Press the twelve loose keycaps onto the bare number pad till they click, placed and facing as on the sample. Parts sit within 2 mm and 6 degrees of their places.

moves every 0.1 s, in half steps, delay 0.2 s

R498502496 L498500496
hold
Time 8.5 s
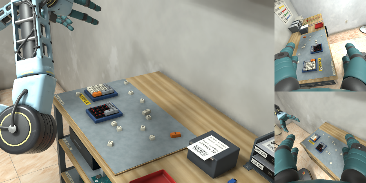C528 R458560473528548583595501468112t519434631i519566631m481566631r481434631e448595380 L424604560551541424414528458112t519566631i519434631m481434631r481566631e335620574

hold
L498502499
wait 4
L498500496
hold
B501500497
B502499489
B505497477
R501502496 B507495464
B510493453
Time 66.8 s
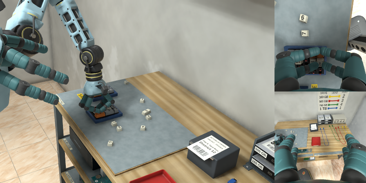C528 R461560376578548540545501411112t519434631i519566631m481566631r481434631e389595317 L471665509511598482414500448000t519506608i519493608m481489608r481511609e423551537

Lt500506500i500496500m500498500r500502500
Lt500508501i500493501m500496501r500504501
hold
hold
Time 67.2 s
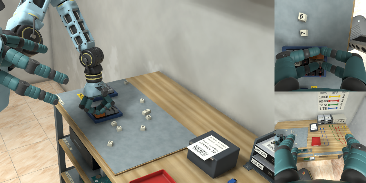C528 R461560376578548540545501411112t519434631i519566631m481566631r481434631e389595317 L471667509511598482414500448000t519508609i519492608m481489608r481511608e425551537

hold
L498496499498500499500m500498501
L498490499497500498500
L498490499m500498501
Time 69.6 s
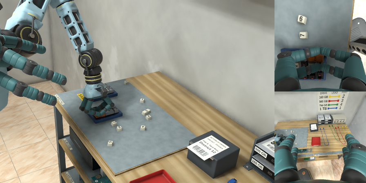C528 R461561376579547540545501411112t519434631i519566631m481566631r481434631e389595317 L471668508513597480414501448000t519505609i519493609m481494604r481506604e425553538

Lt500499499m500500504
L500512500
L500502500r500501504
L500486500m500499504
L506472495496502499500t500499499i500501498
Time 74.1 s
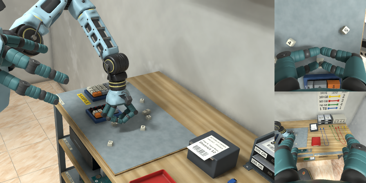C528 R461560377578548540545501411112t519434631i519566631m481566631r481434631e389595317 L492665495511598482414500450000t519506609i519493608m481489609r481511609e440563540

L490490525500450500500e476476496
L490494525500454500500
L490498525502454501500
L489500527502454501500
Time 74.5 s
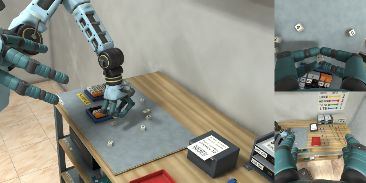C528 R461560377578548540545501411112t519434631i519566631m481566631r481434631e389595317 L491662500516598486433500426000t519506609i519493608m481489609r481511609e436558539

L488502525500454500500
L488502528500452500500
L487502530500448500500
L485502533500444500500
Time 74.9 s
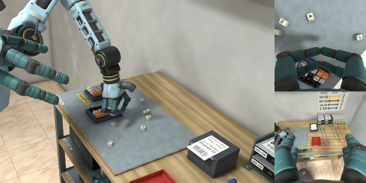C528 R461560376578548540545501411112t519434631i519566631m481566631r481434631e389595317 L489662504519598491456500410000t519506609i519493608m481489609r481511609e434554538

L480502537500438500500
L477500540503432499500
L476500542503426499500e479490498
L475502544502424501500
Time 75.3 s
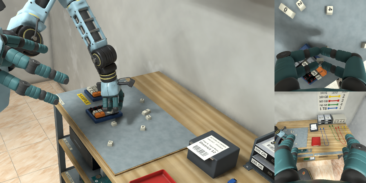C528 R461560377578548540545501411112t519434631i519566631m481566631r481434631e389595317 L487662510521598497488500401000t519506609i519493608m481489609r481511609e432552536

L475504544500424500500
L475506541500428500500
L479506531500446500500
L484508520500464500500
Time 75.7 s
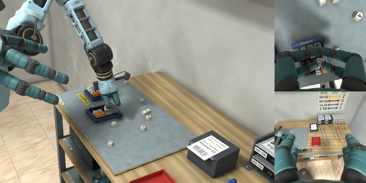C528 R461560377578548540545501411112t519434631i519566631m481566631r481434631e389595317 L483662518520598507532500405000t519506609i519493608m481489609r481511609e429550536

L490506510
hold
L497502501503498499500
hold
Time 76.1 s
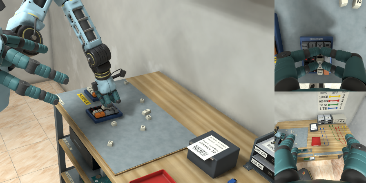C528 R461560376578548540545501411112t519434631i519566631m481566631r481434631e389595317 L481663522518598510551500414000t519506609i519493608m481489609r481511609e428550536

hold
L498500499500500500500
hold
hold
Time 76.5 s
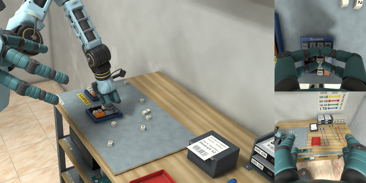C528 R461560376578548540545501411112t519434631i519566631m481566631r481434631e389595317 L481663522518598512552501414000t519506609i519493608m481489609r481511609e428551536

hold
L498506499
L498512499
L496516499
L496518499
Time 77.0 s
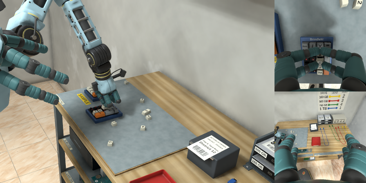C528 R461560376578548540545501411112t519434631i519566631m481566631r481434631e389595317 L481663522518598511551501414000t519506609i519493608m481489609r481511609e428551536

L496516499
L498514499
Lt500501500i500499500m500501499r500499499
Lt500505500i500495500m500498500r500502500
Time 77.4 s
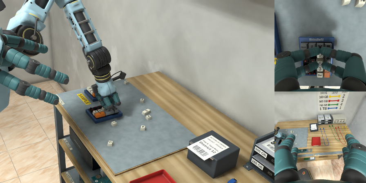C528 R461560377578548540545501411112t519434631i519566631m481566631r481434631e389595317 L481666522518598511552501414000t519506609i519493608m481489609r481511609e430552537

Lt500507500i500493500m500497500r500504500
Lt500507501i500494501
Lr500503501
Lt500502500
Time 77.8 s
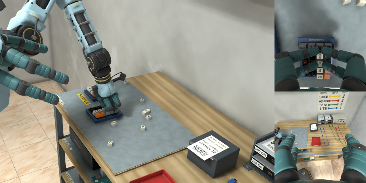C528 R461560377578548540545501411112t519434631i519566631m481566631r481434631e389595317 L481667522518598511551501414005t519510609i519489608m481488609r481512608e430553538

L497494501505500493500i500499500m500499500r500502501
L497488501506500487500
L498488499506500487500r500502501
L498492499r500500501
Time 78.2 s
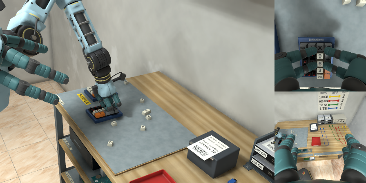C528 R461560377578548540545501411112t519434631i519566631m481566631r481434631e389595317 L481667522518598511551501414013t519515609i519486609m481486609r481513608e430553538

hold
Lr500499500
hold
Lt500495500i500505500m500505500r500494499
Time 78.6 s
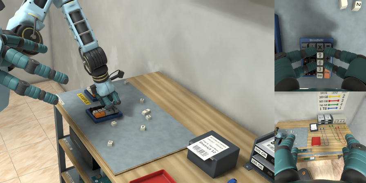C528 R461560376578548540545501411112t519434631i519566631m481566631r481434631e389595317 L481665522524596514551500414013t519515609i519486609m481485609r481515610e428552538

L497502501502500497500
L497502501505500493500i500505500
L497502501506500492500t500495500i500505500m500505500r500495500
L497502501507500490500t500495500i500505500m500505500r500495500
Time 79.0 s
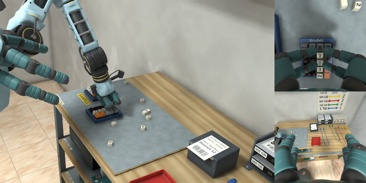C528 R461560376578548540545501411112t519434631i519566631m481566631r481434631e389595317 L481665522524596515551500414007t519511609i519488609m481488609r481511609e427552538

L499506502t500495500i500505500m500505500
L500514500t500499499i500501499m500501499r500499499
L500520500t500498499i500503498m500503498r500497498
L500526500m500503498
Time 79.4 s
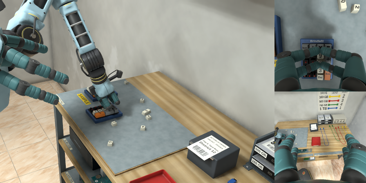C528 R461560376578548540545501411112t519434631i519566631m481566631r481434631e389595317 L481665522528594518552501414000t519506609i519493609m481493609r481506609e426554539

L501528503
L501530503i500503498
Lm500502502
Lm500501503r500499503
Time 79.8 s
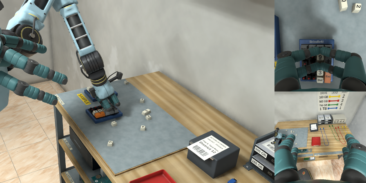C528 R461560376579547540545501411112t519434631i519566631m481566631r481434631e389595317 L481666522529594518552501414000t519506609i519493609m481494606r481505606e428555540

Lt500499499
Lr500500504
Lm500500504
L499520502r500501504
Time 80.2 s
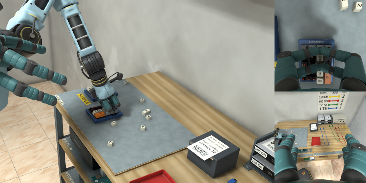C528 R461561376579547540545501411112t519434631i519566631m481566631r481434631e389595317 L482667522528594518551501414000t519506609i519493609m481494604r481505604e429556540

L499514502
L499502502t500499499i500502498m500499504
L501486503r500502504
L507470505m500498504r500502504
L535470509500494500500t500502500i500499499m500496503r500504503
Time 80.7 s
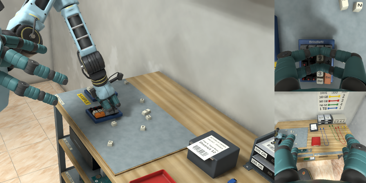C528 R461561376578548540545501411112t519434631i519566631m481566631r481434631e389595317 L481667522528595517551501414000t519506609i519493609m481493604r481505604e428556539

L566480513498488503500t500507500i500494500m500492502r500509502
L607494520494482508500t500510501i500490501m500490502r500511502
L637504526492478509500t500509500m500492501
L652516526490476510500t500505500i500494500
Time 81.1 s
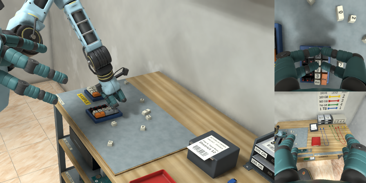C528 R461560376579548540545501411112t519434631i519566631m481566631r481434631e389595317 L488663524526595518555501416003t519510609i519491608m481488608r481511608e429553538

L647526525489476509500m500499500r500501500
L615528520493482507500
L576524516495486504500m500501500
L538516509
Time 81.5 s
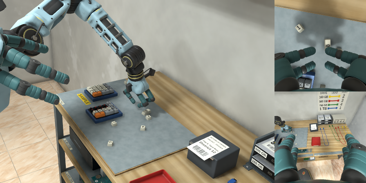C528 R462560377578548540545501411112t519434631i519566631m481566631r481434631e389595317 L514666529516597516566501425017t519517609i519483609m481482609r481518609e443566540

Lr500499500
Lt500499500i500501500m500501500
Lr500499500
hold
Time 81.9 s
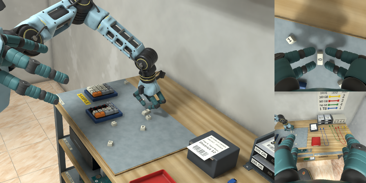C528 R461560376579548540545501411112t519434631i519566631m481566631r481434631e389595317 L521668531514598515569501428017t519517609i519483609m481483609r481517609e449575540

L498502499
L497510501
L499518502
L499526502
L499526502t500495500i500505500m500505500r500495500
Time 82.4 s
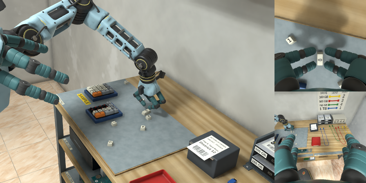C528 R462560377578548540545501411112t519434631i519566631m481566631r481434631e389595317 L521668531515598515569501428016t519516609i519484609m481484609r481516609e449575539

L497520501
L497512501t500495500m500505500r500495500
Lt500495500i500505500m500505500r500495500
Lt500495500i500505500m500499500r500500499
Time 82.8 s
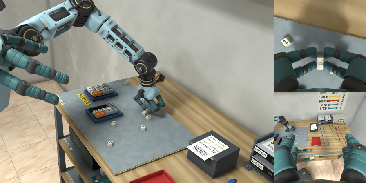C528 R462560377578548540545501411112t519434631i519566631m481566631r481434631e389595317 L521673531515598515569501428009t519513609i519487609m481487609r481514609e451578539

Lt500495500m500499500r500501500
Lt500496500i500505500
Lt500500499i500501499m500503499r500497499
Lt500500499m500504499
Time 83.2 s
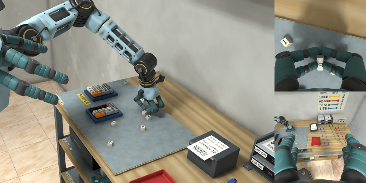C528 R461560376578548540545501411112t519434631i519566631m481566631r481434631e389595317 L521673531515598515569501428000t519507609i519492609m481488609r481512609e451578539

Li500501498
Lr500497499
Lt500499499i500503498m500504498r500495498
hold
L498500499t500500499i500501499m500502498r500497498
L498498499m500502499
L498492499
L497486501r500498499
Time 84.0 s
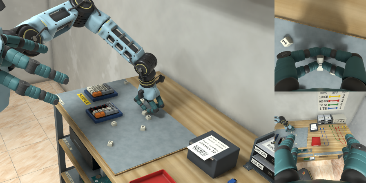C528 R461560376578548540545501411112t519434631i519566631m481566631r481434631e389595317 L521673531515598515569501428000t519507608i519493608m481489609r481511609e451578539

L493480500500498500500t500499500
L486478500500494500500
L477478499500486500500
L468480497500480500500
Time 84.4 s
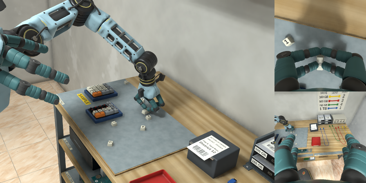C528 R462560377578548540545501411112t519434631i519566631m481566631r481434631e389595317 L521671531515598515569501428000t519507608i519493608m481489609r481511608e450577539

L458482498500474500500
L452484499500470500500
L448484498500466500500
L446486497500466500500
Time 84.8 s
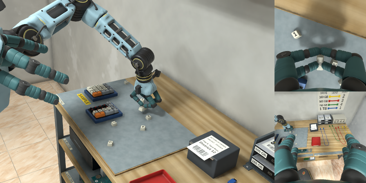C528 R461560377578548540545501411112t519434631i519566631m481566631r481434631e389595317 L516667531514598516576500435000t519507608i519493608m481489609r481511608e448572540

L445484496500466500500e474472502
L445486496499464502500
L442486497499462502500
L437490496499460502500
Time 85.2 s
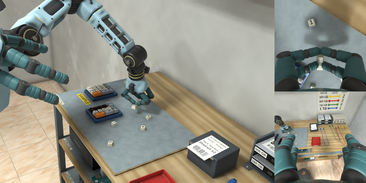C528 R461560377578548540545501411112t519434631i519566631m481566631r481434631e389595317 L508665530511598519587500451000t519507608i519493608m481489609r481511608e443566540

L432494493500458500500
L426496491500454500500
L418500492499450502500
L414500492499446502500
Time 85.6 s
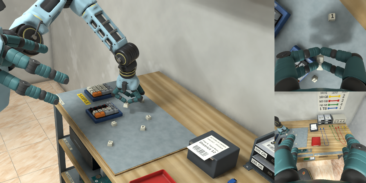C528 R461560377578548540545501411112t519434631i519566631m481566631r481434631e389595317 L498662530506598520596500473000t519507608i519493608m481489609r481511608e439561539

L409502491499444502500
L410500490501442503500
L411502488501442503500
L414502487501444503500
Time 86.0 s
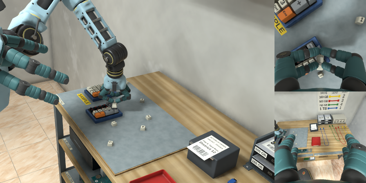C528 R461560377578548540545501411112t519434631i519566631m481566631r481434631e389595317 L483662528500598521600500503000t519507608i519493608m481489609r481511608e434555538

L421504488500448500500
L427506489500454500500
L445508492500466500500
L463508494499476502500
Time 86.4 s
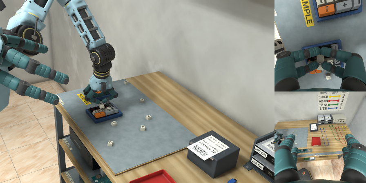C528 R461560377578548540545501411112t519434631i519566631m481566631r481434631e389595317 L469662526492598520593500536000t519507608i519493608m481489609r481511608e429550536

L479506498m500502499r500498500
Lr500499500
L496502499
Lt500499500
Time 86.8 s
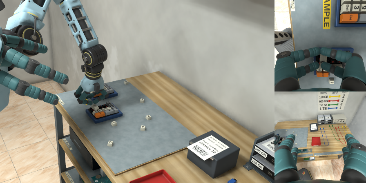C528 R461560376578548540545501411112t519434631i519566631m481566631r481434631e389595317 L462663525489598518586500551000t519507608i519493608m481491608r481509608e427548535

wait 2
L496506499i500502500r500499500
L496510499500502500500
L496516499t500499499
L497518501t500498499i500502499m500501500
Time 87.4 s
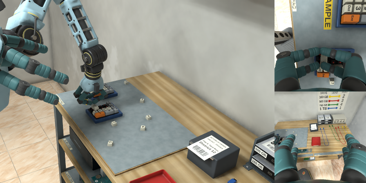C528 R461560376578548540545501411112t519434631i519566631m481566631r481434631e389595317 L461663525489598518586501551000t519506609i519493608m481492608r481508608e427548535

L497516501
L498514499
L498512499t500501499i500499499m500499500r500503502
Lt500505500i500495500m500496501r500506504
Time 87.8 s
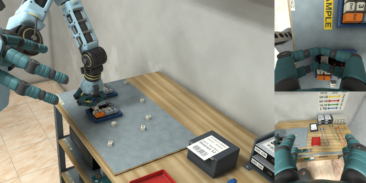C528 R461560376578548540545501411112t519434631i519566631m481566631r481434631e389595317 L461665525489598518586501551000t519506609i519493609m481492608r481506606e429549536

Lt500508500i500493500m500494501r500509505
Lt500507501r500509506
Lr500511508
Lr500512508
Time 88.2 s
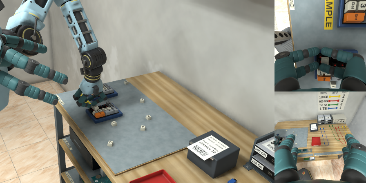C528 R461560376579548540545501411112t519434631i519566631m481566631r481434631e389595317 L461666525489598517586500551004t519510608i519490608m481489609r481506603e429550536

Lr500513509
L502506501502500501500r500514510
L503500502507500505500r500515510
L503494502514500507500r500516511
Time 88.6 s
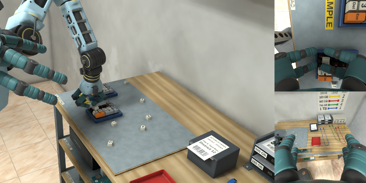C528 R461560376579547540545501411112t519434631i519566631m481566631r481434631e389595317 L460666525489598518586500551012t519514609i519486609m481486609r481509604e429550536

L503494502r500513509
Lr500512508
Lr500510507
hold
